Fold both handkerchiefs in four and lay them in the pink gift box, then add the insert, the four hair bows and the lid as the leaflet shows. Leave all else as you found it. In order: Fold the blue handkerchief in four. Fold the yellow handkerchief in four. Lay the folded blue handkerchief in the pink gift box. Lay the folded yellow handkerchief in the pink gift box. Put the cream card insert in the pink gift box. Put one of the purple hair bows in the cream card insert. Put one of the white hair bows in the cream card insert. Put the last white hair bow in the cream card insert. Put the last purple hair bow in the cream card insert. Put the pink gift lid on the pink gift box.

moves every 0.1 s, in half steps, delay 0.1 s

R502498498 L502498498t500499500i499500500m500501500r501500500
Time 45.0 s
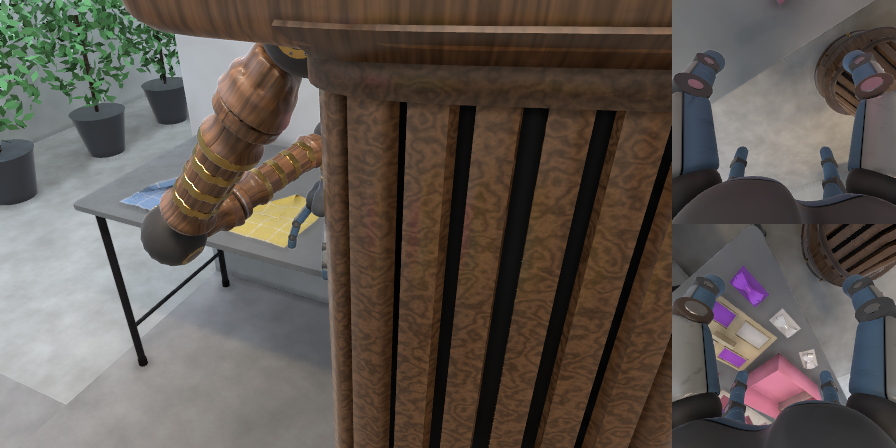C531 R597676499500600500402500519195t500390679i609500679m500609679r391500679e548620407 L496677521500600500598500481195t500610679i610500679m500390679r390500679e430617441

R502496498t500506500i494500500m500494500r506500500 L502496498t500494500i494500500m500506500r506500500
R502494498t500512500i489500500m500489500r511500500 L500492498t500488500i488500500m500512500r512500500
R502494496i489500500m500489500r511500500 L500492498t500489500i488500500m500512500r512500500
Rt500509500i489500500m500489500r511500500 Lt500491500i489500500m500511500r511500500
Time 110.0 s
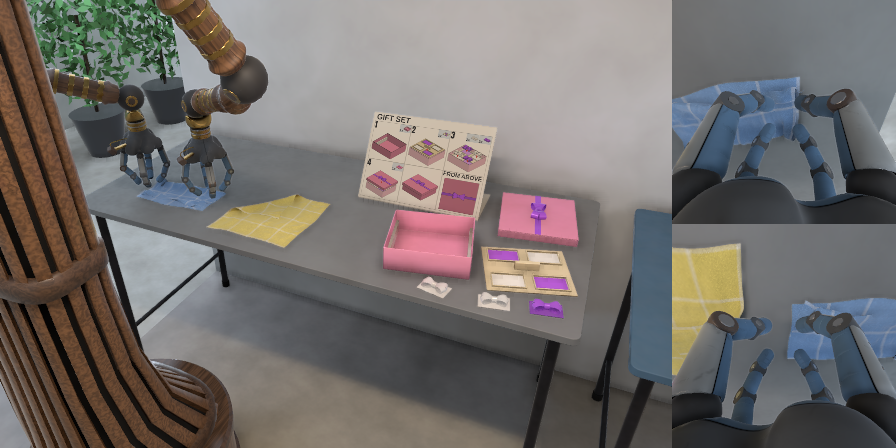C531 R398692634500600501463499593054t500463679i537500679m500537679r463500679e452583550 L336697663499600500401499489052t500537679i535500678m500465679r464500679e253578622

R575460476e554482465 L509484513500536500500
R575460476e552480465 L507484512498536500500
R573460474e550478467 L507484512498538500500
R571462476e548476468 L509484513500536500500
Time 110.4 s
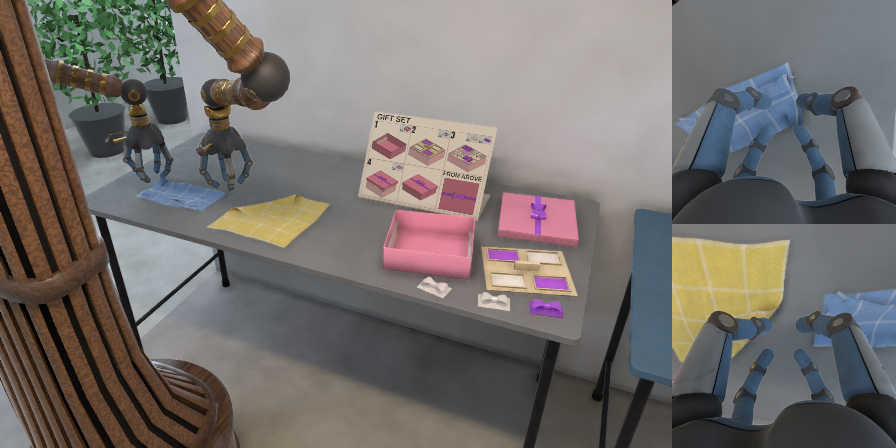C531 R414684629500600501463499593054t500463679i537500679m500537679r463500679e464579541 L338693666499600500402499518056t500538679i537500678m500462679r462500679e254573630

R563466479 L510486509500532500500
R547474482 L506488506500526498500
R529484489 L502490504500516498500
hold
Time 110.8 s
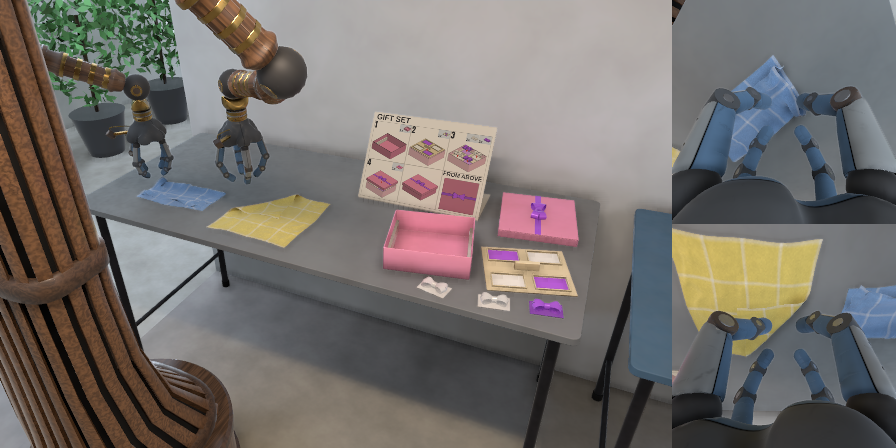C531 R427677626500600500463500593054t500463679i537500679m500537679r463500679e471576535 L339691669500600500408500539056t500538679i537500678m500462679r462500679e255569635

R500498498
L500500500
hold
hold
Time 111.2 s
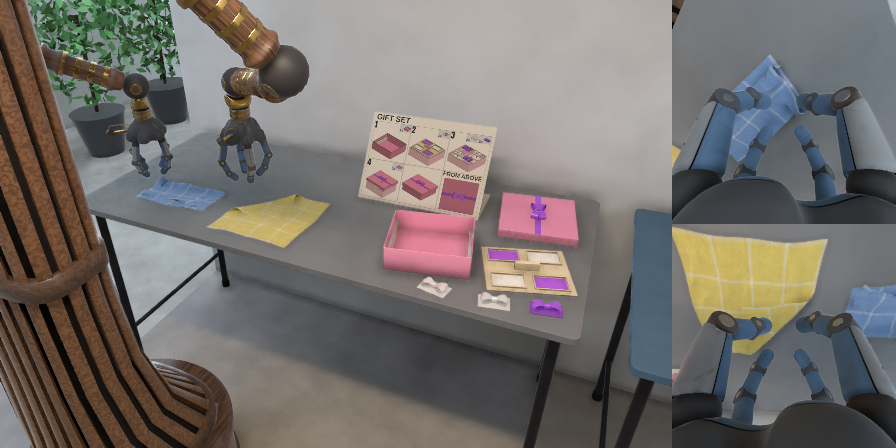C531 R427677626500600500463500593054t500463679i537500679m500537679r463500679e471576536 L339691669500600500408500540056t500538679i537500678m500462679r462500679e255569635

hold
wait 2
R498498500
hold
hold
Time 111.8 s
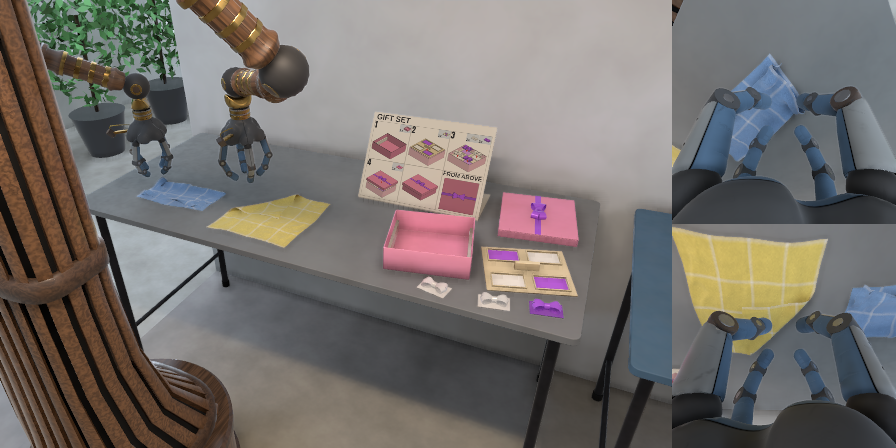C531 R427677626500600500463500593054t500463679i537500679m500537679r463500679e471576536 L340691669500600500408500540056t500538679i537500678m500462679r462500679e255569635

hold
Lt500503501i506500502m500497501r494500502
Lt500521506i522500506m500479506r478500505
Lt500543506i573500500m500454506r428500500
Lt500560501i584500490m500443501r416500490
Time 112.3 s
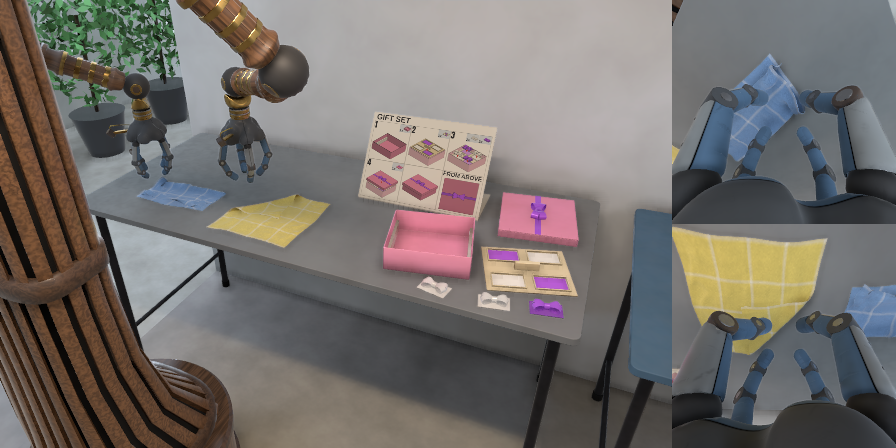C531 R427677626500600500463500593054t500463679i537500679m500537679r463500679e471576536 L340691669500600500408500540115t500568685i579500686m500433686r421500686e255569635

Lt500549495i577500479m500447494r423500479
Lt500530494i547500476m500467493r453500476
Lt500515496i524500484
Lt500507498i513500490r487500490
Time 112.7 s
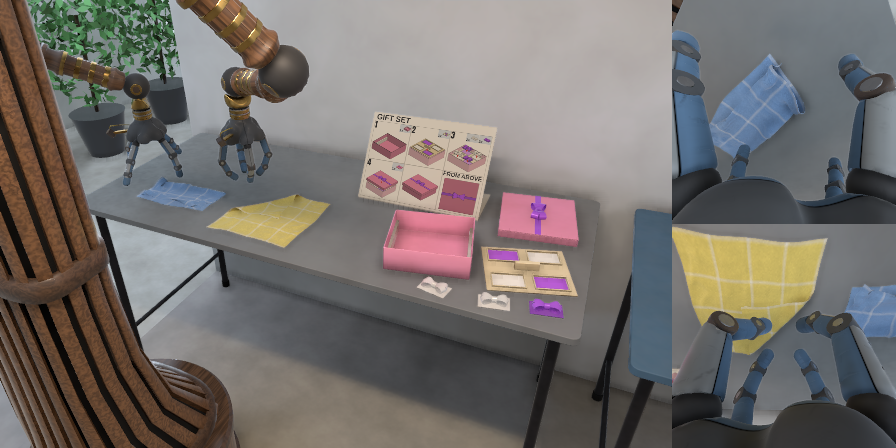C531 R427677626500600500463500593054t500463679i537500679m500537679r463500679e471576536 L340691669500600500408500540195t500610679i641500661m500392679r359500661e255569635

hold
Lt500499500m500499500
Lt500490500m500506500
L498502496t500486500m500512500
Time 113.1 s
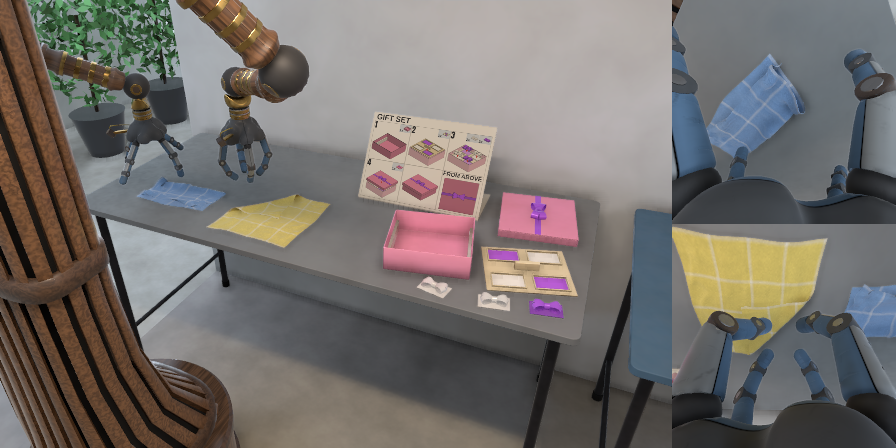C531 R427677626500600500463500593054t500463679i537500679m500537679r463500679e471576536 L340691669500600500408500540195t500609679i646500657m500392679r354500657e255569635

L500504496m500512500
L500506496t500492500m500511500
L500506494t500494500m500512500
L500506494t500495500m500512500
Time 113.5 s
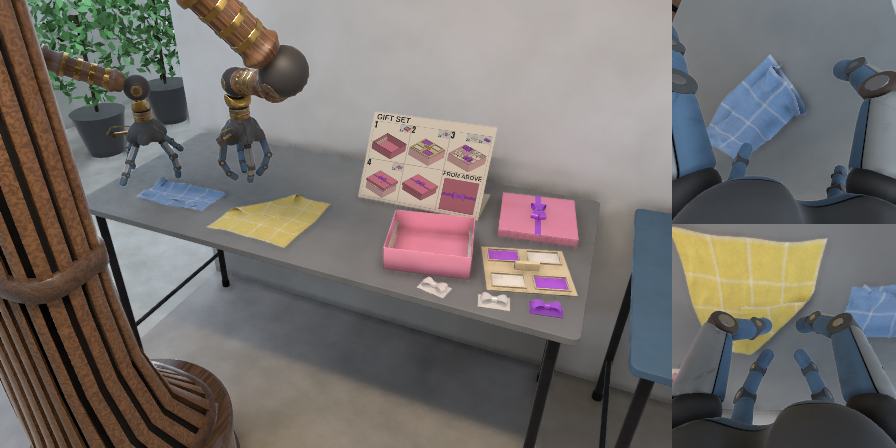C531 R427677626500600500463500593054t500463679i537500679m500537679r463500679e471576536 L340692668500600500408500540168t500595679i646500657m500407679r354500657e255570635

L500508494502502500500t500495500m500512500
L498510494t500493500m500512500
L498510494t500492500m500512500
L500512494t500492500m500512500
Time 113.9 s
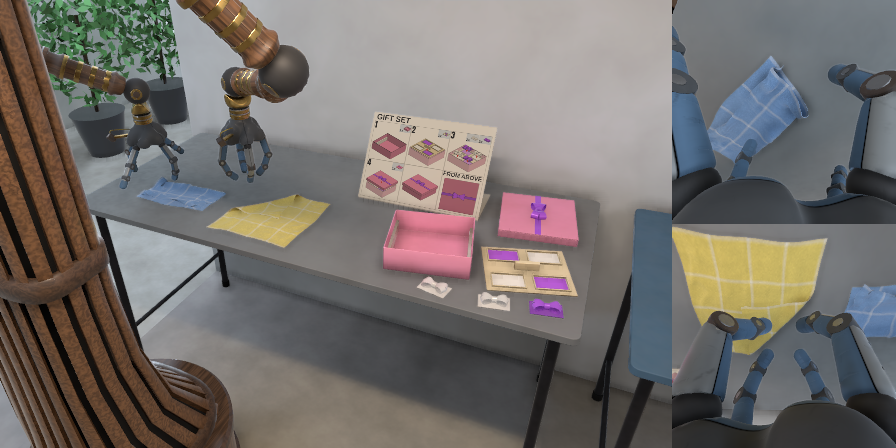C531 R427677626500600500463500593054t500463679i537500679m500537679r463500679e471576536 L339695668500600500409500541145t500587679i646500657m500422679r354500657e256571634

L500512494t500492500m500512500
R500500498 L500512494t500492500m500512500
L500512492500502500500t500492500m500512500
L500512492t500491500m500512500
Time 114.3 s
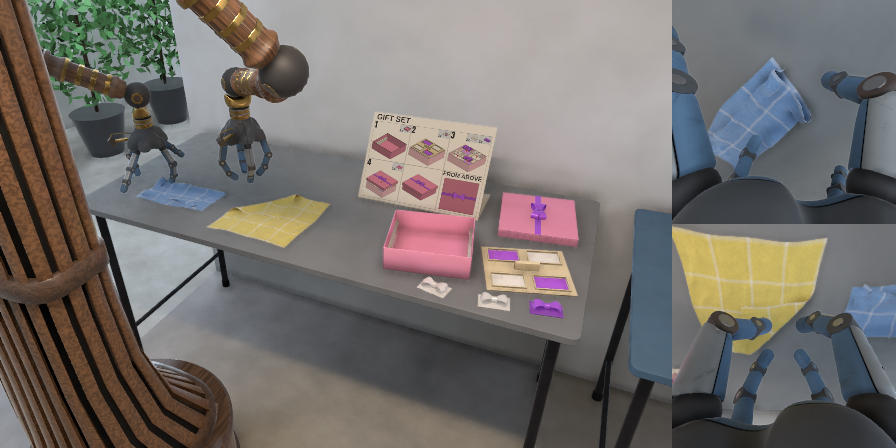C531 R427677626500600500463500593054t500463679i537500679m500537679r463500679e471576536 L340698667500600500409500542121t500577679i646500657m500436679r354500657e257572633

L500510494t500491500m500512500
L500508494t500489500m500512500
L500508494t500488500m500512500
L498508496t500488500m500512500
